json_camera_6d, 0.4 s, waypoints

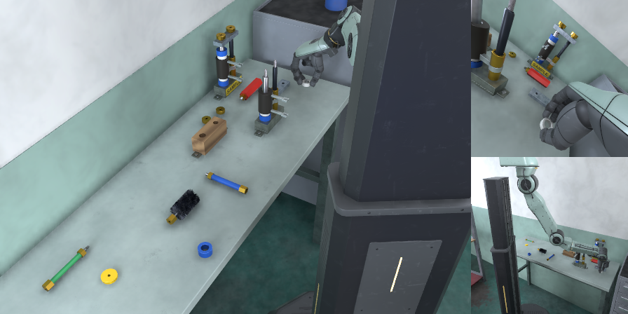R 235 -254 1633, 4 75 67, -83 -35 43, 22, tips 19 36 149, 31 75 150, 8 77 150, -13 49 76. Base. Camera 952, -3 -75 -66
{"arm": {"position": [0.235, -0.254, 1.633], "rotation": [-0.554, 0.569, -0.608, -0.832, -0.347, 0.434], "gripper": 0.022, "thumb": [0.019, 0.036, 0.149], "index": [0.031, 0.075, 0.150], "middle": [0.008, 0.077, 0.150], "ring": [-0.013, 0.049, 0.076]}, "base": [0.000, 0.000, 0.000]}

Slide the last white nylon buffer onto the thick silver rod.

{"arm": {"position": [0.212, -0.295, 1.565], "rotation": [-0.547, 0.567, -0.616, -0.837, -0.341, 0.429], "gripper": 0.007, "thumb": [0.020, 0.046, 0.147], "index": [0.030, 0.070, 0.149], "middle": [0.008, 0.073, 0.148], "ring": [-0.013, 0.049, 0.072]}, "base": [0.000, 0.000, 0.000]}
